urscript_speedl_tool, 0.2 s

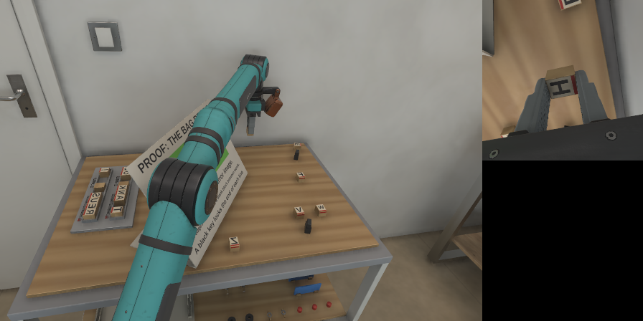R 60 495 954, 1 100 0, -12 0 99, 29. Camera 631, 3 56 83, 100 -5 0

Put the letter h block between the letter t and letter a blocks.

speedl(in_tool([0.143, -0.112, -0.227, 0.04, -0.03, -0.66]), a=5)
rq_move(209)
